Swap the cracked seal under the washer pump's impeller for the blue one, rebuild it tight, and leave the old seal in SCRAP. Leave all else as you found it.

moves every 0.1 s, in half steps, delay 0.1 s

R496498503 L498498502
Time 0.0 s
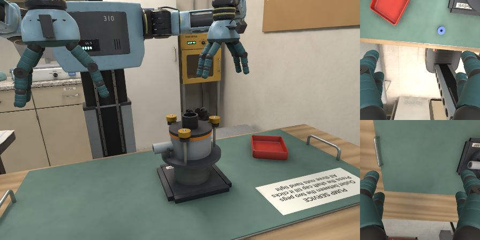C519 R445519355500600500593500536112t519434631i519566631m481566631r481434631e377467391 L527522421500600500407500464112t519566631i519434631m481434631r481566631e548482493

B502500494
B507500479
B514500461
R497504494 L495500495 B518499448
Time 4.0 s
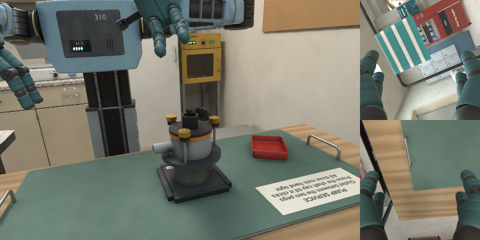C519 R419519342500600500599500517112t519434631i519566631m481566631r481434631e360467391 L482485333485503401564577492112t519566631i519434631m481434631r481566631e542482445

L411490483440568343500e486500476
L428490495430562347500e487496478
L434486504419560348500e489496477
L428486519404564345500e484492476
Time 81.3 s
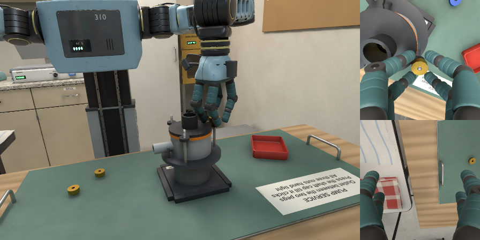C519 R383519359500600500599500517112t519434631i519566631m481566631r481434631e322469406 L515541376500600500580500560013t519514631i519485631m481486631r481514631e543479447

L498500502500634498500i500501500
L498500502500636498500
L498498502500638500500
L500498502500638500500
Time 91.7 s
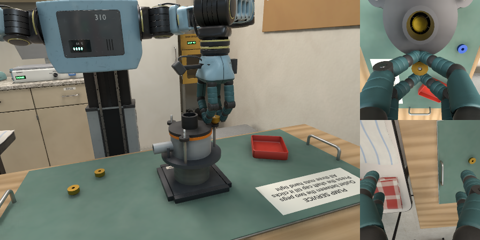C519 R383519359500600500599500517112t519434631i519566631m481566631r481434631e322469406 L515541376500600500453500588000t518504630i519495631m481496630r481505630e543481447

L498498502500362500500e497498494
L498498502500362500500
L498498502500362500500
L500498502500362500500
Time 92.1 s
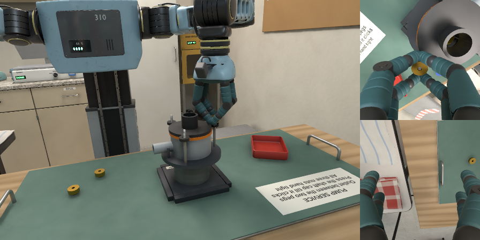C519 R383519359500600500599500517112t519434631i519566631m481566631r481434631e322469406 L515541376500600500403499525000t518504630i519495631m481496630r481505630e543481447

L500498502500362500500e497492496
L498498502500362498500
L498498502500362498500
L498498502500362500500
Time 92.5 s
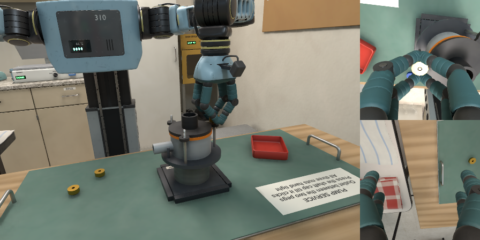C519 R382519359500600500599500517112t519434631i519566631m481566631r481434631e322469406 L515541376500600500417500445000t518504630i519495631m481496630r481505630e543480447

L498498502498362500500
L498498502500362500500
L498498502500362500500
L498498502500362500500e497496494
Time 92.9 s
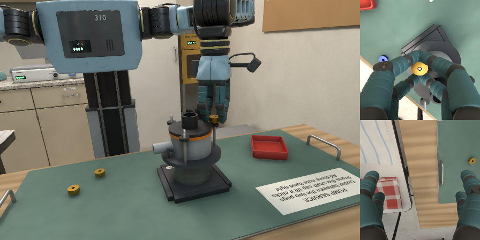C519 R383519359500600500599500517112t519434631i519566631m481566631r481434631e322469406 L515541376500600500485500401000t518504630i519495631m481496630r481505630e543480447

L498498502500362500500
L498498502500362500500
L498498502500362500500
L498498502500362500500
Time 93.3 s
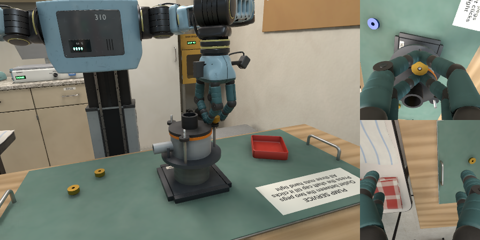C519 R383519359500600500599500517112t519434631i519566631m481566631r481434631e322469406 L515541376500600500563500423000t518504630i519495631m481496630r481505630e543480447

L498498502500362500500e497492496
L498498502500364500500
L498498502500364500500
L498498502500362500500
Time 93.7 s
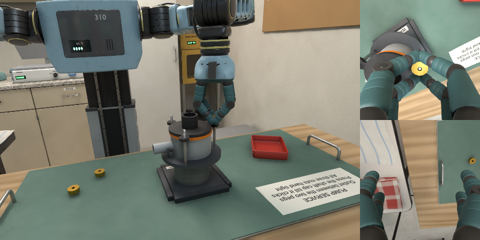C519 R383519359500600500599500517112t519434631i519566631m481566631r481434631e322469406 L515541376500600500600500495000t518504630i519495631m481496630r481505630e543479447

L498498502500362500500
L498498502500370500500i500544456m500542459
L498498502498408500500t500477484i500536470m500534472r500466472
Lt500495496i500513491m500512492r500488492
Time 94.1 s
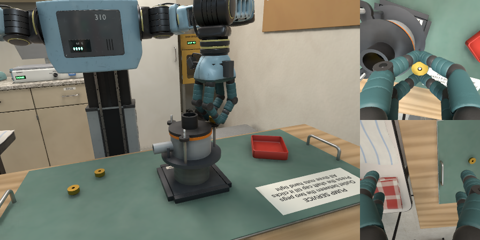C519 R383519359500600500599500517112t519434631i519566631m481566631r481434631e322469406 L515541376500600501573499568000t518504630i519495631m481496630r481505630e543479447

Lt500509501i500494499m500493500r500507500
L498498502500498500500t500509501i500491500m500491501r500509501
hold
hold
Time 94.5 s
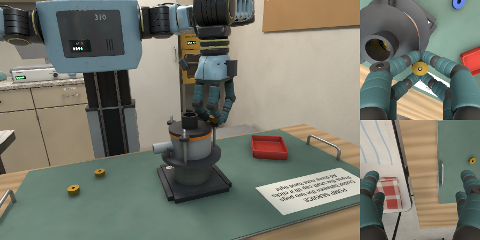C519 R383519359500600500599500517112t519434631i519566631m481566631r481434631e322469406 L515541376500600500564500577006t518512630i519490630m481490630r481511631e543479447

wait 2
Lm500499500
Li500499501
hold
Li500498501
hold
L498498502500506500500
L498498502500544500500
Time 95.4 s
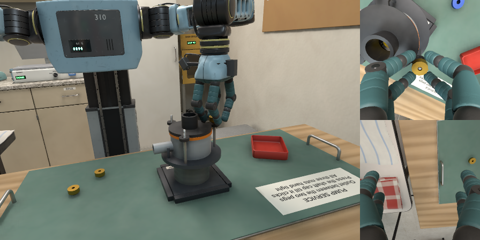C519 R383519359500600500599500517112t519434631i519566631m481566631r481434631e322469406 L515540376500600500565500576011t518514631i519486631m481486631r481514631e543479447

L498500502500588500500e497498494
L500500502500620500500i500499500
L500498502500630500500i500500499
L500498502500632500500
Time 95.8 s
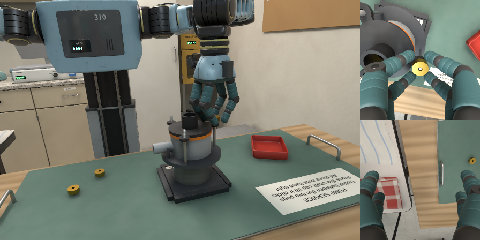C519 R383519359500600500599500517112t519434631i519566631m481566631r481434631e322469406 L515541376500600500594500535012t518514631i519485632m481486631r481514631e543479447

L498498502500632498500i500501500
L498500502500634498500e497498494
L498500502500634500500
L498500502500634500500
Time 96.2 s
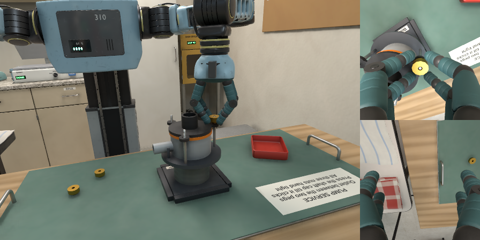C519 R383519359500600500599500517112t519434631i519566631m481566631r481434631e322469406 L515540376500600500594500466012t518514631i519486631m481486631r481514631e543480447

L500498502500634500500
L500498502500634500500
L500498502500634500500e497498494
L498500502500632500500
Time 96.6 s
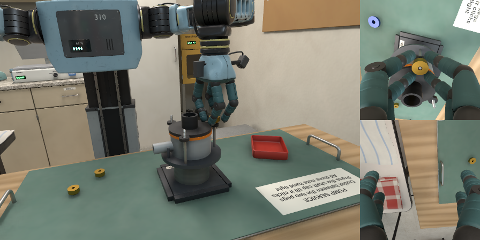C519 R383519359500600500599500517112t519434631i519566631m481566631r481434631e322468406 L515540376500600500530500405011t518514631i519486631m481486631r481514631e543480447

L498498502498632500500
L498500502498632500500
L500498502498634500500t500496500i500506500m500505500r500495500
L500498502500634498500
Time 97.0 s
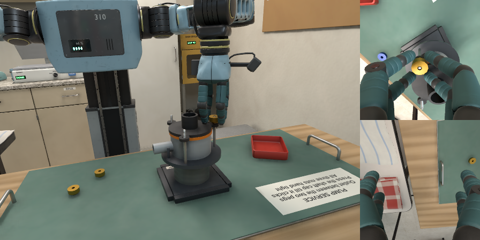C519 R383519359500600500599500517112t519434631i519566631m481566631r481434631e322468406 L515541376499600500452500412011t518514631i519486631m481486631r481514631e543480447

L500498502500634498500t500496500i500506500r500494500e497494496
L498500502500634500500t500496500i500506500m500505500r500494500
L498500502500634500500t500496500i500505500m500505500r500495500
L498498502500634500500t500496500m500505500
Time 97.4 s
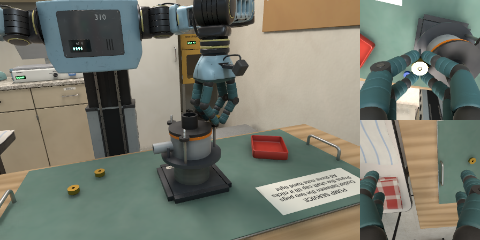C519 R383519359500600500599500517112t519434631i519566631m481566631r481434631e322469406 L515541376500600500406500465001t518509631i519492631m481491631r481508631e543480447

L500498502500626500500t500494498i500511495m500510496r500489495
L500498502500588500500t500481489i500531479m500529481r500469480
L500500502500538500500t500470478i500544460m500542462r500456460
L498498502500470500500t500468475i500545454m500544456r500454454
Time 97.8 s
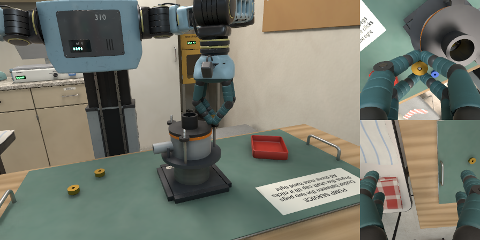C519 R383519359500600500599500517112t519434631i519566631m481566631r481434631e322469406 L515541376500600500407500537000t518506630i519495631m481495631r481505631e543481447

L498498502500414500500t500471479i500543459m500540462r500458460
L498498502500380500500t500475483i500540463m500538466r500460464e497492496
L498498502498368500500t500478486i500538468m500535471r500463469
L498498502498368500500t500476483i500541463m500538466r500460463
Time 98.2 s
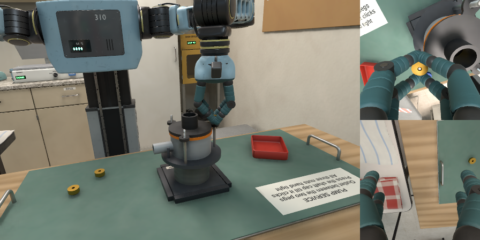C519 R383519359500600500599500517112t519434631i519566631m481566631r481434631e322469406 L515541376500600501400500492000t518503628i519495631m481497630r481504631e543480447

L498498502500366500500t500473480i500544457m500540461r500457458
L500498502500366500500t500472479i500545454m500541459r500456456
L498498502500366500500r500456455
L498498502500366500500
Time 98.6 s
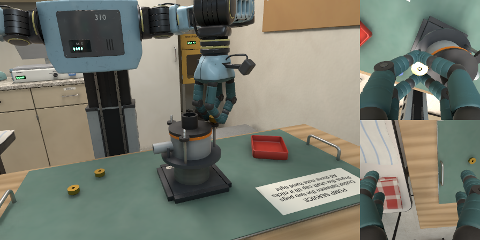C519 R383519359500600500599500517112t519434631i519566631m481566631r481434631e322469406 L515541376500600500437500422000t518503628i519495632m481497630r481504631e543480447

L498498502500366500500e497492496
L498498502500366500500m500541458
L498498502500368500500
L498498502500368500500r500455454
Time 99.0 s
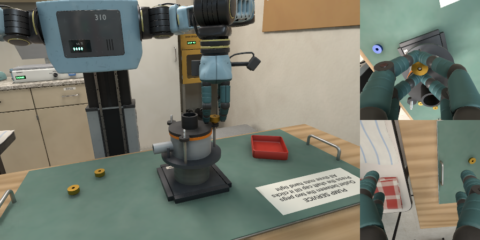C519 R383519359500600500599500517112t519434631i519566631m481566631r481434631e322469406 L515541376500600500513500401000t518503628i519495632m481497630r481505632e543479447

L498498502500366500500
L498498502500366500500m500539461
L498498502500366500500
L498498502500366500500e497492496
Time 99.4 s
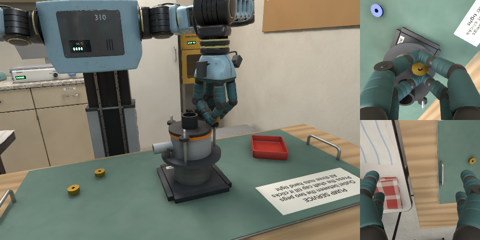C519 R383519359500600500599500517112t519434631i519566631m481566631r481434631e322469406 L515540376500600500581500441000t518503628i519495632m481499628r481505632e543480447

L498498502500366500500r500454453
L500498502500366500500
L500498502500368500500
L500498502500368500500
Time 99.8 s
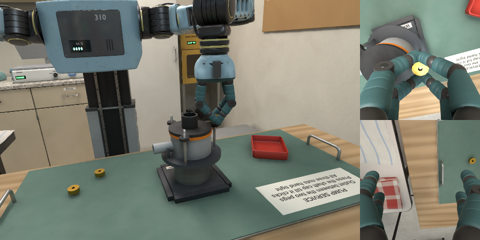C519 R383519359500600500599500517112t519434631i519566631m481566631r481434631e322469406 L515540376500600500598500518000t518503628i519495632m481499628r481506633e543479447

L498498502500374500500r500453452
L498498502498410500500
hold
hold
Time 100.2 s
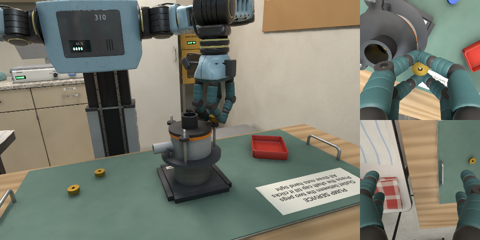C519 R383519359500600500599500517112t519434631i519566631m481566631r481434631e322469406 L515540376500600500566500575000t518503628i519495632m481499628r481506633e543479447

L500498502500498500500t501474481i500544457m500537465r500455456
Lt500478486i500539467m500532474r500459466
L498500502t500480487i500537470m500530477r500462469
Lt500482489i500535474m500528480r500464473
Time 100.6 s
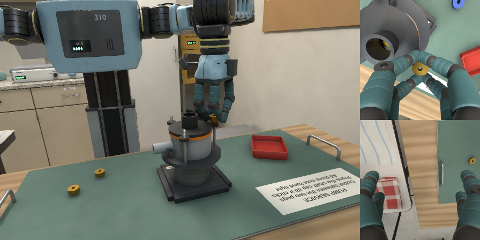C519 R383519359500600500599500517112t519434631i519566631m481566631r481434631e322469406 L515540376500600500564500577000t518503628i519495632m481499628r481507633e543479447

L498498502t500485492i500530479m500523485r500469478
Lt500488494i500526483m500519488r500472482
L500492502t500491496i500523486m500517490r500475485
L500488502t500492497i500521488m500515492r500477487
